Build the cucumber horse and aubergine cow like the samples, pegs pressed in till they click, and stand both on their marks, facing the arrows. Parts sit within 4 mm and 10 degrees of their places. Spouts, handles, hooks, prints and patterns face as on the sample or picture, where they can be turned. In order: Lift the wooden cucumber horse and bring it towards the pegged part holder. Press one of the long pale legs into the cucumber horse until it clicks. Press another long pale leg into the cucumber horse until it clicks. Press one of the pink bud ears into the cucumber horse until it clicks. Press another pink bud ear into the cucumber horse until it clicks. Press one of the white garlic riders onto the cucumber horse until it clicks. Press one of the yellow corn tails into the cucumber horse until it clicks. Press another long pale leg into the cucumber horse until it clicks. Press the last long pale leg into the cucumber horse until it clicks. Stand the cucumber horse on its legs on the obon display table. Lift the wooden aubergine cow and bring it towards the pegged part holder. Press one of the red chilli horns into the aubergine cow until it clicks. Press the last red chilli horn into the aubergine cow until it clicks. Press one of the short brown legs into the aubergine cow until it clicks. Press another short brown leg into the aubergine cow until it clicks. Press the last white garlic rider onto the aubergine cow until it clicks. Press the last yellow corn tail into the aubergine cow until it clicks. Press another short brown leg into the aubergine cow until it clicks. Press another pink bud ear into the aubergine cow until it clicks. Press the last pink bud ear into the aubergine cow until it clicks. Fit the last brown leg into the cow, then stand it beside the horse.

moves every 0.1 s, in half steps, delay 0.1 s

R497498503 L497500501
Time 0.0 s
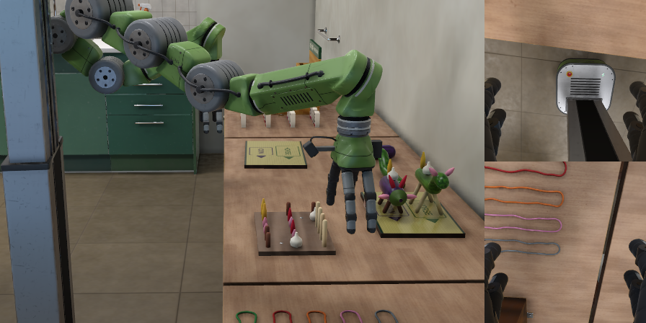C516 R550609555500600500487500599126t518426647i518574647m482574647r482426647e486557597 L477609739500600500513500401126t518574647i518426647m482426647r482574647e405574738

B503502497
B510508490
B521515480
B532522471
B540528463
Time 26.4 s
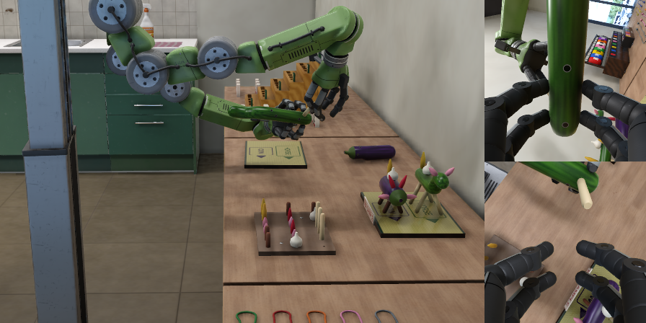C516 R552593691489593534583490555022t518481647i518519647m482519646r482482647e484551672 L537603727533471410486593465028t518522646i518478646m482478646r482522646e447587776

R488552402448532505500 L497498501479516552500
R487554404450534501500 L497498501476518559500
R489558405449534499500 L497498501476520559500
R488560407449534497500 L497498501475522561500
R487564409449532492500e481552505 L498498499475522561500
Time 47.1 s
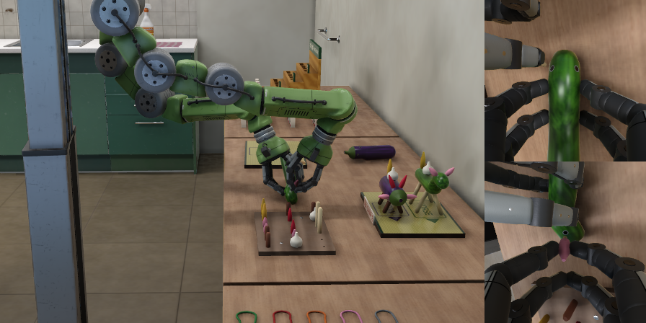C516 R536643701457589516588545487007t519488646i518511646m482506646r482496646e488570682 L533651719543588479413547517026t519520646i518477646m482477646r482521646e434596761

R494506504
R494506504
R493506506
R493508506
hold
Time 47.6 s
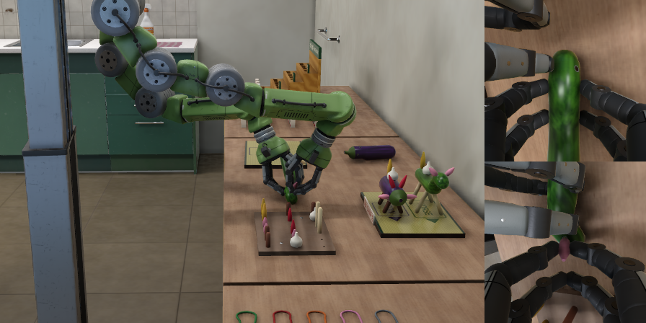C516 R535646702458589516589545487007t519488646i518511646m482506646r482496646e487571682 L533651719543588479413547517026t519520646i518477646m482477646r482521646e434596761

hold
hold
R497498501t500513494i500481491m500481490r500519490
R497502503t500520489i500472484m500472483r500528482
R491508507t500522488i500469482m500469481r500531480
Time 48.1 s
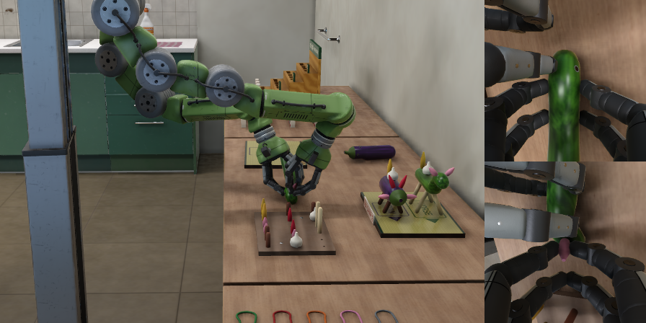C516 R535646703458589516589545487007t519488646i518511646m482506646r482496646e487572682 L533651719543588479413547517026t519520646i518477646m482477646r482521646e434596761

R487512510m500469480r500531479
R488512508 L498500499
hold
hold
R492506503497498501500t500511495i500484493m500483492r500517491
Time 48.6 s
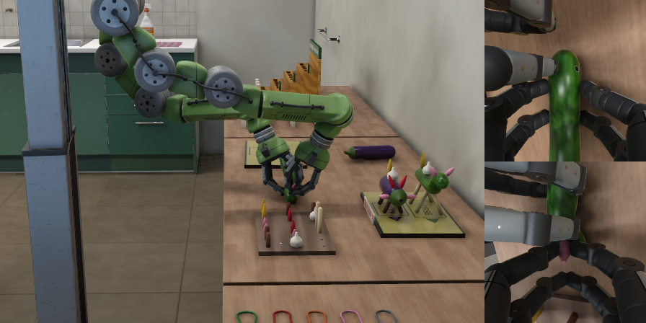C516 R535647703458589517589544487006t518489646i518510645m482506646r482496646e487573682 L533651719543588479413547516026t519520646i518477646m482478646r482522646e434596761

R496502500t500501500i500499500m500499500r500501500
R496502500t500499500i500501500m500501500r500499500
R496502500499500502500t500499500i500501500m500501500r500499500
Rt500499499i500502499m500501499r500499499
Rt500498500i500502500m500502499r500498499
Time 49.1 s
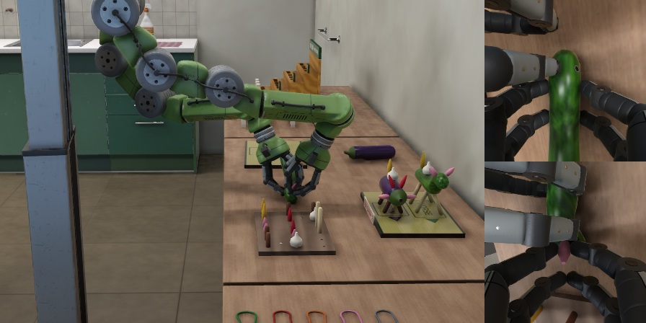C516 R535647703457589516589545487011t518486646i518513645m482508646r482494646e487572683 L533651719543588478413547517026t519520646i518478646m482478646r482521646e434596761

R499492497499500497500t500498500i500502500
R500486494498502495500
R501482492498504495500i500501501m500505501r500494501
R501484492498504495500t500501501m500506501r500493501
R500488496t500500501r500493501
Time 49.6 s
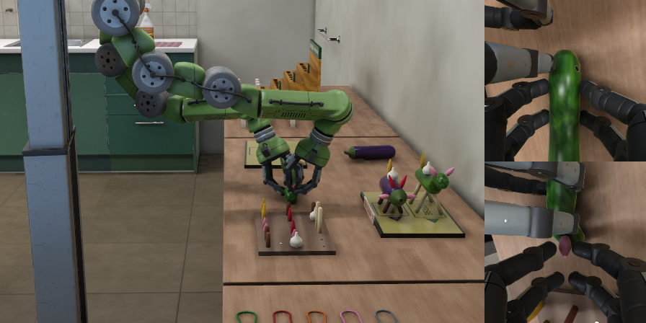C516 R536644702461591515590541485015t518484646i518515646m482513646r482488646e485573682 L533651719543588479413547517026t519520646i518478646m482478646r482521646e434596761

hold
Ri500501500
hold
Rt500503500i500498500m500497500r500503500
Rt500505500i500496500m500495500r500506500
Rt500505500
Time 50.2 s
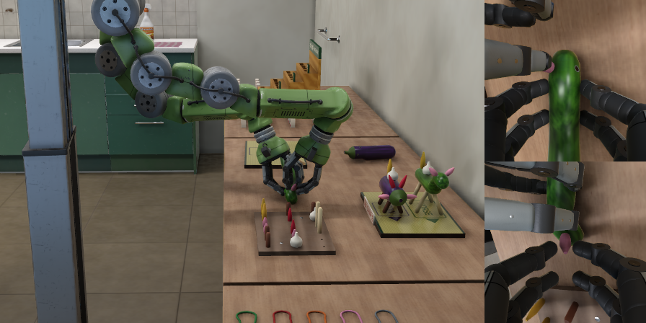C516 R536644702461591515590541484011t518487647i518514646m482513647r482487647e484573682 L533651719543588479413547517026t519520646i518478646m482478646r482521646e434596761

Rt500505500i500496500m500495500r500506500
Rt500505500i500496500m500495500r500506500
Rt500501500i500499500m500495500r500506500
Ri500501500m500495500
Rt500510496i500488495m500489495r500512494
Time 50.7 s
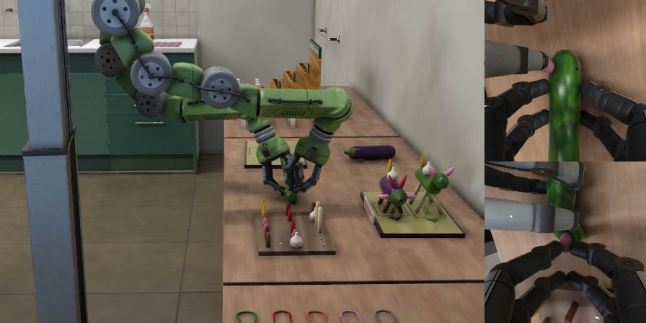C516 R536644702461591515590541484006t518490647i518512647m482508647r482494648e484573682 L533651719543588479413547517026t519520646i518478646m482478646r482521646e434596761

Rt500519491i500475488m500477487r500523486
Rt500525486i500467480m500469479r500532478
hold
R497502501i500468481
hold
R494508504
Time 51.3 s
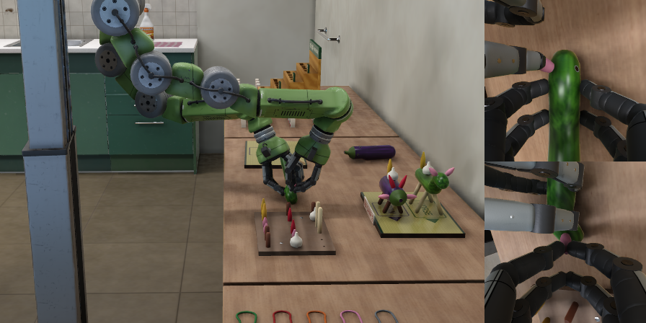C516 R536644702461591515590541484000t518493646i518509646m482505646r482496646e484573682 L533651719543588479413547517026t519520646i518478646m482478646r482521646e434596761

R488514508
R484520508
R483526510
R483526510
hold
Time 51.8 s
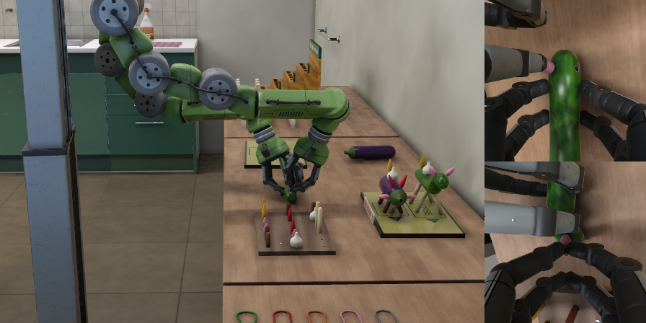C516 R535644703463591516591539484001t518493646i518509646m482505646r482496646e483574682 L533651719543588479413547516026t519520646i518478646m482478646r482522647e434596761

hold
hold
R494510500t500512494i500483492m500484491r500517491
R500500494t500501500i500499500m500499500r500501500 Li500532486r500465483
R500498494t500499500i500501500m500501500r500499500
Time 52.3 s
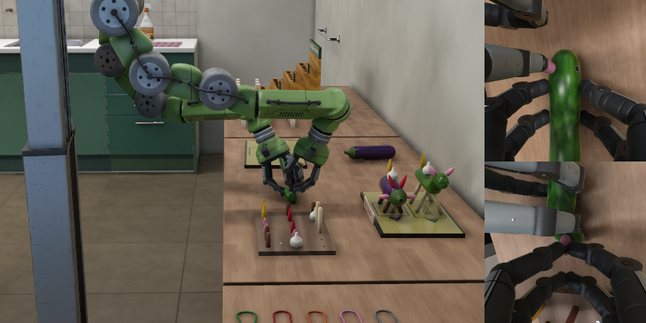C516 R536644702462591516590541484002t518491647i518510646m482506646r482495646e484573682 L533651719543588478413547516026t519520646i518478646m482478646r482522647e434596761

R499498497t500499500i500502500m500501500r500499500
Rt500499499i500502500m500501499r500499499
R496498499t500499499i500503500m500502499r500498499
R500494496t500494499i500507500m500508500r500491500
R503486493t500493500i500505501
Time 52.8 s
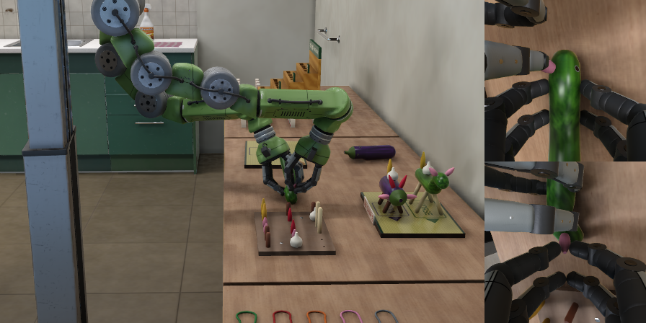C516 R536644702461591515590541484010t518487646i518514646m482510646r482491646e484573682 L533651719543588479413547517026t519520646i518478646m482478646r482522647e434596761

R504480489t501495501i500503501m500506501r500493501
R503478488r500496500
R501484492m500502500r500498500
Rt500501500
Rm500501500
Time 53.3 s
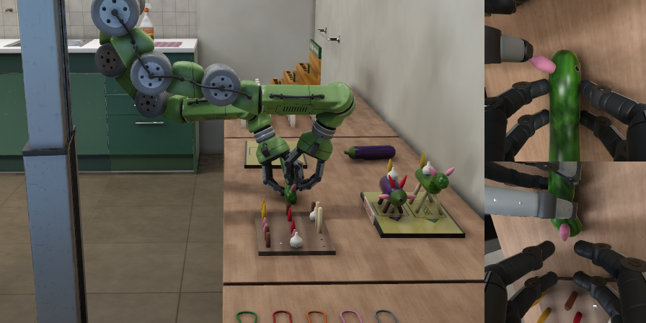C516 R537640699461591515590541484018t519483647i518517647m482517646r482483646e485571681 L533651719543588479413547517026t519520646i518478646m482478646r482522647e434596761

hold
Rt500503500i500497500m500498500r500503500
R500502500t500506500i500495500m500496500r500505500
R502504501i500494500m500496500
R502504501t500506500i500494500m500496500r500505500
R499504502t500506500i500494500m500495500r500505500
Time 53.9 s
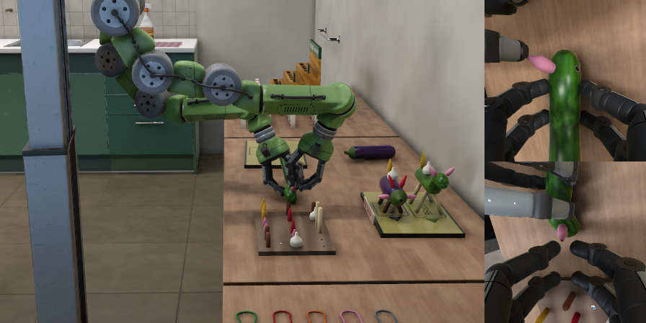C516 R538641699461591515590541484006t519490647i518511647m482513646r482488647e486571681 L533651719543588479413547517026t519520646i518478646m482478646r482522647e434596761

Rt500506500i500494500r500505500
R497500501i500494500m500495500r500505500
Rm500495500r500505500
R497500501t500502499m500495500
R491508505t500505498i500493497m500496498r500504498
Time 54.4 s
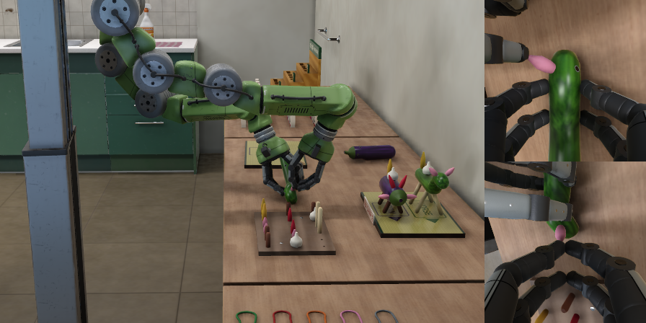C516 R538641700461591515590541484000t519494648i518507648m482507647r482494647e486571681 L533651719543588479413547517026t519520646i518478646m482478646r482522647e434596761

R485518509r500505498
R482522512
R480528513t500511495i500484492m500488494r500513493
R480530511t501507498i500488495m500492497r500509496 Lr501465482
Rt501505498m500492497r500508496
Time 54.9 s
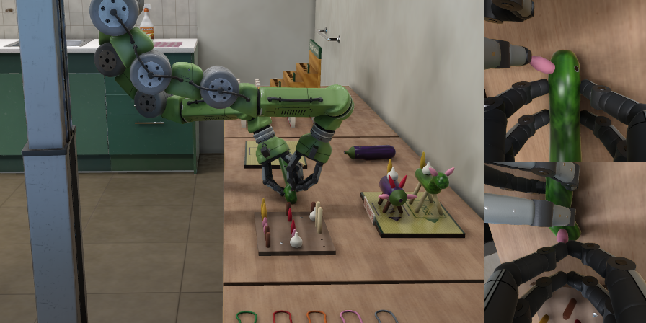C516 R537642701463591517591540485000t517497645i518507648m482507646r482496646e485573681 L533651719543588479413547516026t519520646i518478646m482478646r482522647e434596761

hold
R484528507
R483528506t502506500
R479532509
R475536514
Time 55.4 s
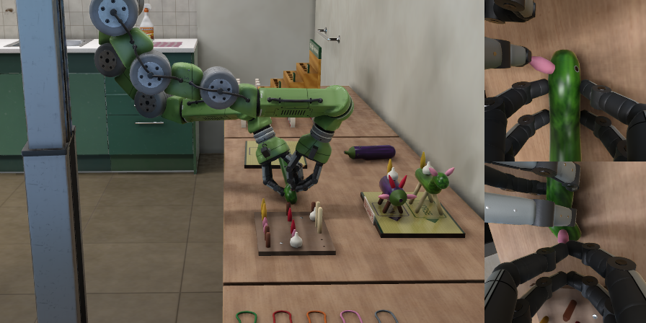C516 R537642701463591517591540485000t517497645i518508648m482507646r482495646e484573681 L533651719543588479413547516026t519520646i518478646m482478646r482522647e434596761

R475538514
hold
Ri500486494
hold
hold
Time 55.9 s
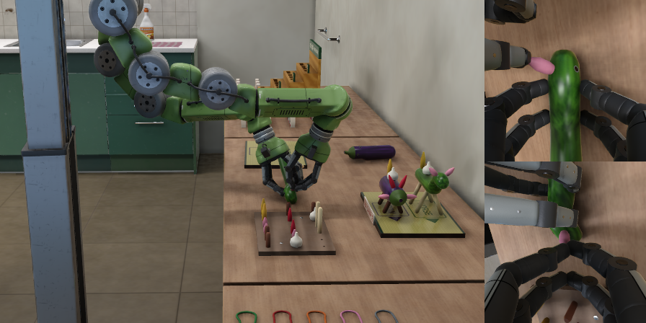C516 R536642702464591518591539485000t517498644i518509648m482507646r482495646e484574681 L533651719543588478413547516026t519520646i518477646m482478646r482522647e434596761

R473542513
R471544514
R471544514
hold
Rt502503500 Lt499479491i501531487m501532484r501464481
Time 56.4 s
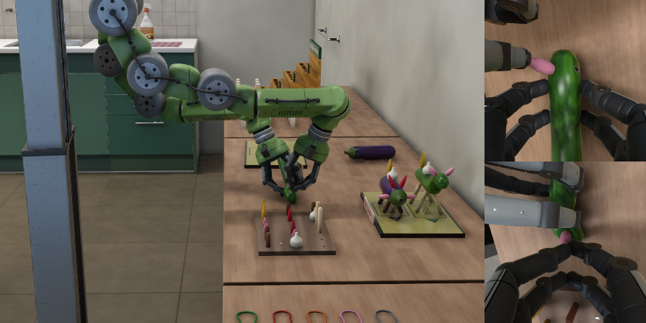C516 R536642702464592518591539485000t516500643i518509648m482507646r482495646e483574681 L532651719543587478413547515026t519520646i518478645m482479646r482522647e434596761

hold
hold
R472546515
R468548515
R468548515
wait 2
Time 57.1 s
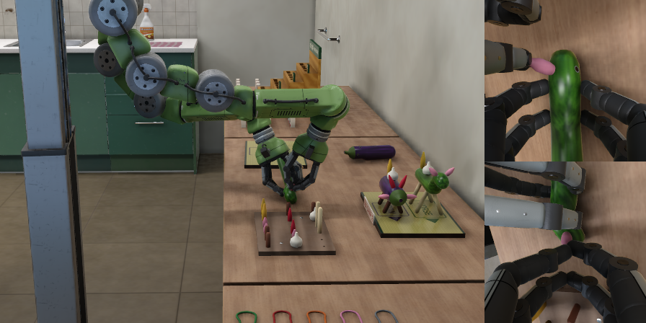C516 R535642703465592518591538485000t516500642i518509648m482507646r482495646e482575681 L532652719543587478413547515026t518521646i518478645m482479646r482523647e434596762

hold
R469552518
R467554519
R501502503500500500500 L501500503500500500500
Li501530489r501463480
hold
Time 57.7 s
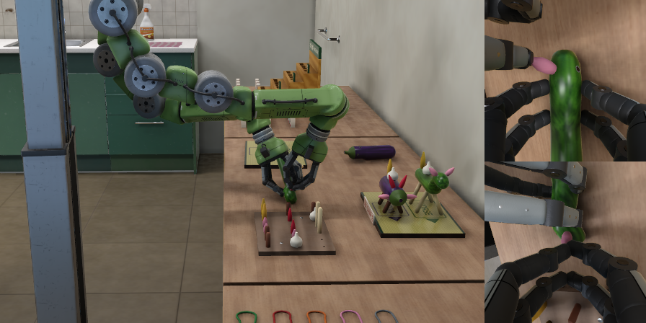C516 R536642703465592520591538485000t517499645i518507648m482507646r482495646e482575681 L533652720544587477413548514026t518521646i518478645m482479646r482522647e433597762

hold
hold
R496500500 L499502504
R501488492t501502499i500491495m500494497r500505497
R504472480498496499500t500494500i500500497m500502499r500497499
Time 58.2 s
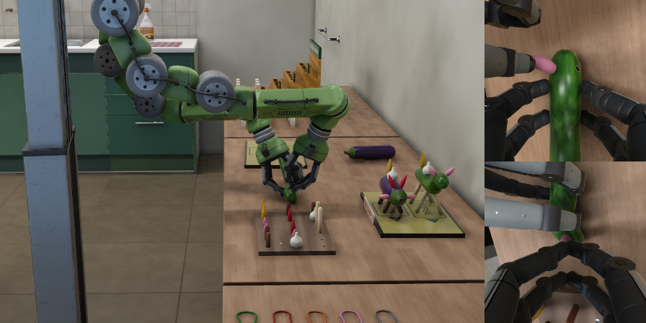C516 R536641702465592518591538485000t518498645i518507648m482507646r482495646e482575681 L533651719544587477413547515027t518521646i518478645m482478646r482522647e434597762

R497462454502482490500t500486501i500510499m500509500r500488500
R485464431506464481500t500485501i500512500m500512501r500487501 L497500503
R472478420508448475500 L497486503502498501500
R464490419507438473500 L497468503499496504500
R460500422502434473500i500502500 L496454500488482514500
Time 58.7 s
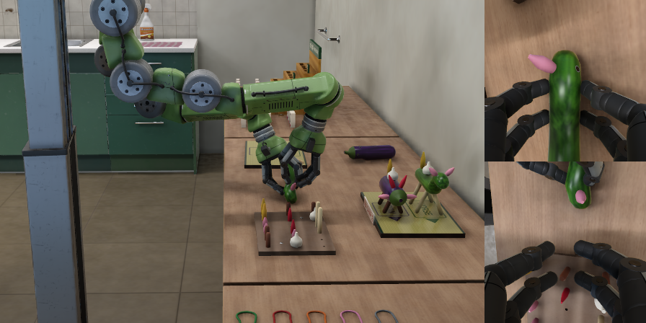C516 R532635685476596513596521519021t518481646i518518647m482519647r482482647e470575675 L532649720542588477412546514027t518521646i518478646m482478646r482521646e434596762

R459506425500432474500r500499500e425508483 L489454500476466527500e514488497
R459512425499432476500 L483462500471456536500
R457516424496432477500 L475472497469454539500
R456520426494432478500 L471480497471452540500
R459528432491436479500 L467486495475452542500
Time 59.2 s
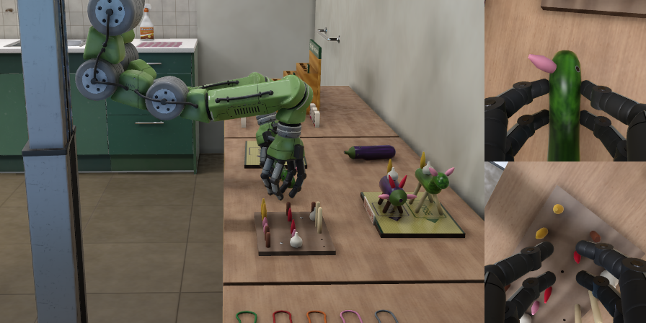C516 R522638665494600502569502572022t518481646i518519647m482519647r482481647e449579671 L527640719526591468406516470027t518521646i518478646m482478646r482521646e438592762

R465546443492450484500 L465496497478452545500
R472560456493466491500 L465502497479452547500
R484558476495484496500 L467510495482452549500
R494544493 L471516497485452548500
R499524502 L475522497489452549500
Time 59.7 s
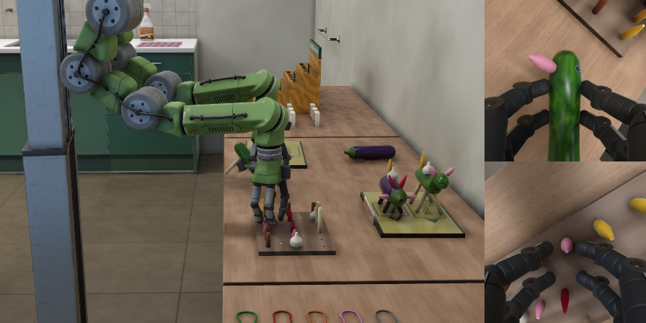C516 R517651655503600498548501588022t518481646i518519647m482519647r482481647e440585671 L518641717504590457431471434027t518521646i518478646m482478646r482521646e441587763

R497508503500500500500e502506501 L477528497491454548500e526478500
R497498501 L484534498495464539500
L487540499498476527500
L494534500498488514500
L497524501
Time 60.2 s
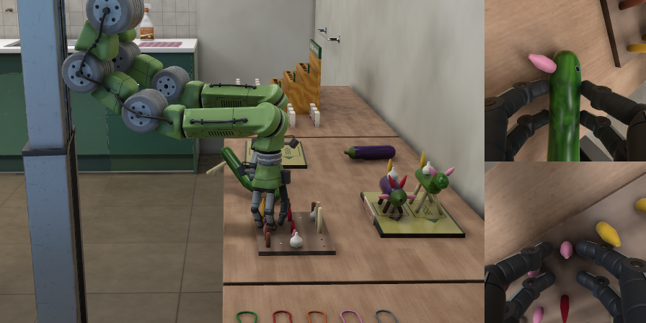C516 R517652655503600498548501588022t518481646i518519647m482519647r482481647e440585671 L514650716489587452464451420027t518521646i518478646m482478646r482521646e447584763

L499512502
hold
L497508501
hold
hold
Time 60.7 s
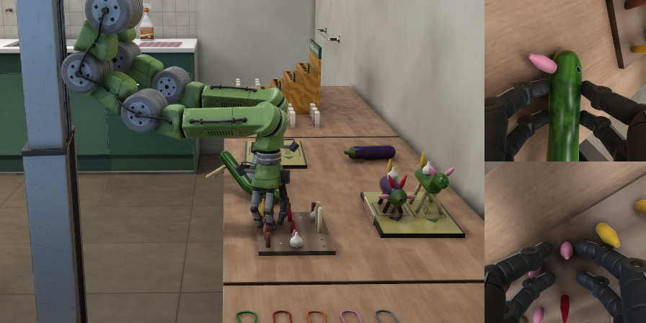C516 R517652655503600498548501588022t518481646i518519647m482519647r482481647e440585671 L514651716489586451464451421027t518521646i518478646m482477646r482521646e447585763

hold
R500500500
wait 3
R502502501t500503500i500497500m500497500r500503500
Rt500505500i500494500m500494500r500506500
R502502501
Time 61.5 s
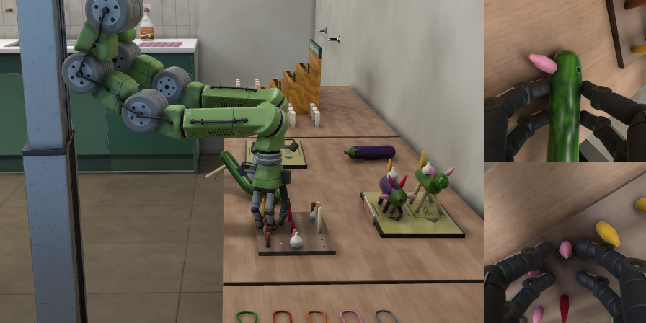C516 R518652655503600498548501588019t518483646i518518647m482518647r482482647e440585670 L514651716489586451464451421027t518521646i518478646m482477646r482521646e447585763

Rt500505500i500494500m500494500r500506500
Rt500505500i500494500m500494500r500506500
Rt500501500i500499500m500494500r500506500
Rt500499500m500494500r500506500
R500498500t500502499i500496498m500496499r500503499 Lt501478491i499531487m499534484r499466482
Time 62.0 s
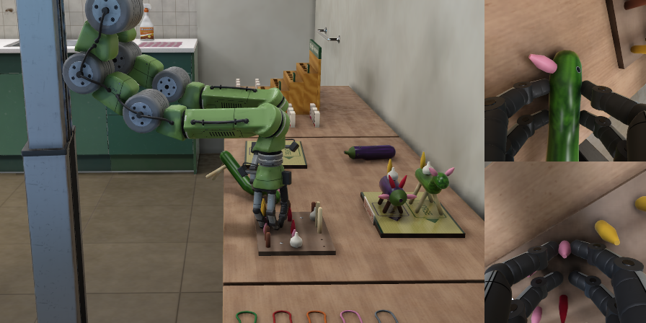C516 R518653655503600498548501588010t518487647i518513648m482509647r482491647e441585670 L514651716489586451464451421027t518521646i518478646m482477646r482521646e447585763

R500490500t500507498i500490497m500494497r500506497
R500480500t500511496i500485494m500489494r500511494
R499468502t500514494i500481492m500485492r500515492
R500456504502500501500
R506442522509500504500
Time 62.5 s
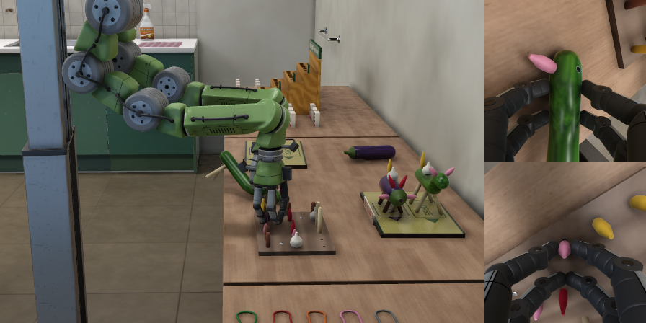C516 R518648655503600498548501588007t518488647i518512647m482506646r482494645e441583671 L514651716489586451464451421027t518521646i518478646m482478646r482521646e447585763

R515432543518504509500
R523438565526506515500
R529452583532506517500
R532468593533508520500
R531482599535508521500
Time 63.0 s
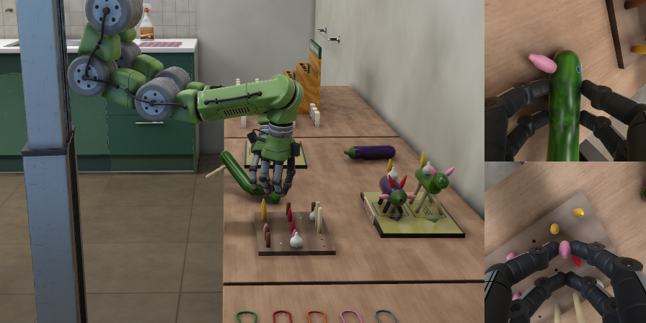C516 R523633671493598518552489585007t518488647i518512647m482506645r482495645e453576670 L514651716489586451464451421027t518521646i518478646m482478646r482521646e447585763

R529498600535508521500
R525512598533506520500
R518532589528506516500e546504510 Le503502497
R509548575523506513500
R498548553514504508500
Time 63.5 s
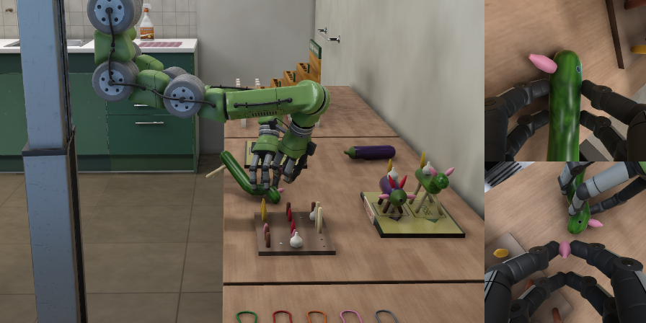C516 R529636697478587544560477577007t518488647i518512647m482506645r482495645e467577672 L514651716489586451464451421027t518521646i518478646m482478646r482521646e447585763

R494538530
R495522513
hold
R498502499
hold
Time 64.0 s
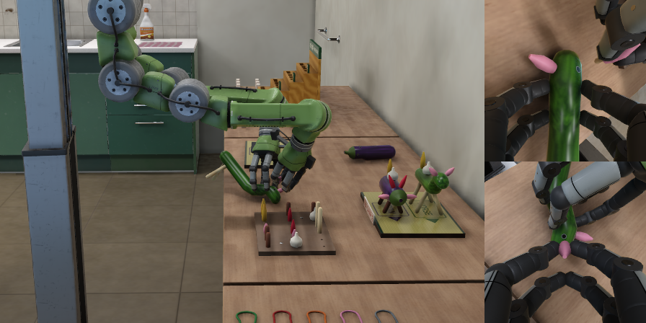C516 R528642702476585547561475575007t518488647i518512647m482506645r482495645e467580673 L514651716489586451464451421026t518521646i518478646m482478646r482521646e447585763

Li499531487m499534484r499466482
Li499531487m499534484r499466482
R497504503 Li499531487m499534484r499466482
R494512509 Li499531487m499534484r499466482
R494516510498500499500 Li499531487m499534484r499466482
R494514509 Li499531487m499534484r499466482
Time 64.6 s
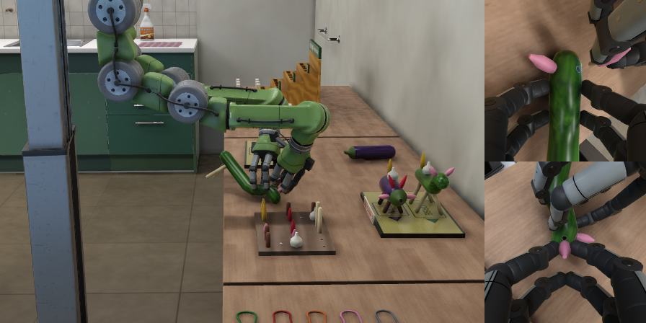C516 R527645704476585547561475575007t518488647i518512647m482506645r482495645e466581674 L514651716489586451464451421026t518521646i518478646m482478646r482521646e447585763

R495512507 Li499531487m499534484r499466482
R495510507 Li499531487m499534484r499466482
R495508507 Li499531487m499534484r499466482
R496508505 Li499531487m499534484r499466482
R498506506e499510502 Li499531487m499534484r499466482
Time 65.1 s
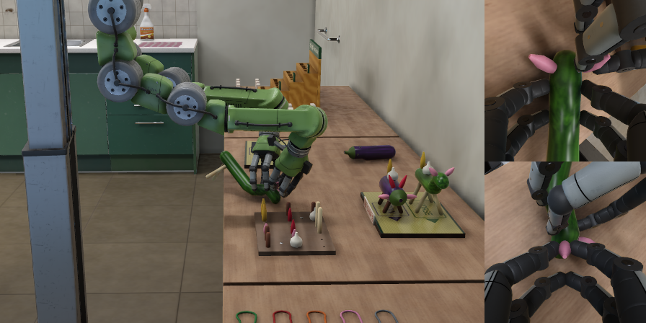C516 R526647705477585547561475575007t518488647i518512647m482506645r482495645e465582674 L514651716489586451464451421027t518521646i518478646m482478646r482521646e447585763

R499504504e502510501 Li499531487m499534484r499466482
Li499531487m499534484r499466482
Li499531486m499534483r499466482
Li499531486m499534483r499466482
Rt500506498i500490497m500493497r500507497 Li499531486m499534483r499466482
Rt499500500i500499500m500499500r500501500 Li499531486m499534483r499466482
R497502501t500499500i500501500m500501500r500499500 Li499531486m499534483r499466482
